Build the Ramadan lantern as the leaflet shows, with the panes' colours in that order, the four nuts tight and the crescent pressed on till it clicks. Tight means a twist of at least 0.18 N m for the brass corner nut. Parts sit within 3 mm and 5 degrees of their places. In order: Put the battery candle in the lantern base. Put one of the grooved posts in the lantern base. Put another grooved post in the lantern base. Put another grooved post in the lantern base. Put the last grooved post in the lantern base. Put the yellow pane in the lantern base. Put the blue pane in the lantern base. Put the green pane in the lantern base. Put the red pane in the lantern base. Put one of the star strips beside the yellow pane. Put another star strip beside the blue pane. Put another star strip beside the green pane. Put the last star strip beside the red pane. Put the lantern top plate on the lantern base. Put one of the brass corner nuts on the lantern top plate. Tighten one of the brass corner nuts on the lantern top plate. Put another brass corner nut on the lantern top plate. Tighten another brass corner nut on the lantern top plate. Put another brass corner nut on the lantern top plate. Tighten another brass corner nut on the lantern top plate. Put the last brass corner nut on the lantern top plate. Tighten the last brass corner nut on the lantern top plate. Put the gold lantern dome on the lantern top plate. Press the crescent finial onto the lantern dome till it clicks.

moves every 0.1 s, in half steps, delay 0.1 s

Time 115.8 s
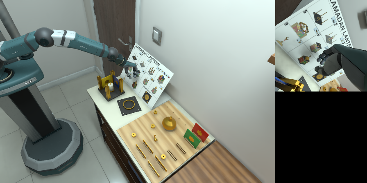C547 R502700468517595474584500555016t515531624i524563625m506562625e390616447

B520500500
B528500500
B536500500
B543500500
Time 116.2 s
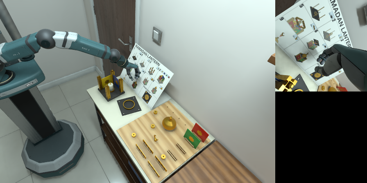C547 R506700463517595474584500555016t515531624i524563625m506562625e394616441

B550500500
B556500500
B562500500
B566500500
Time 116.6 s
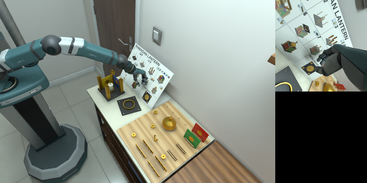C547 R518700447517595474584500555016t515531624i524563625m506562625e407616426

B571500500
B573500500
B575500501
B576500501
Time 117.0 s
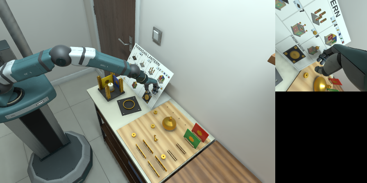C547 R536700425517595474584500555016t515531624i524563625m506562625e425616404

B576500501
B575500500
B573500500
B571500501
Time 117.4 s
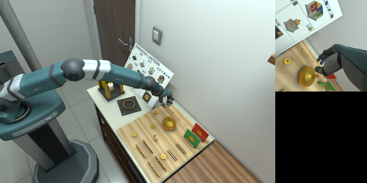C547 R556700402517595474583500555016t515531624i524563625m506562625e444616381

B567500501
B562500501
B556500500
B550500500
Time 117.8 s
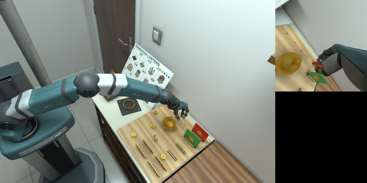C547 R574700381517595474583500555016t515531624i524563625m506562625e462616360

B544500500
B536500500
B529500500
B520500500
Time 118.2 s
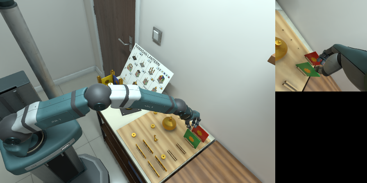C547 R586700367517595474583500555016t515531624i524563625m506562625e474616345

B512500500
hold
hold
hold
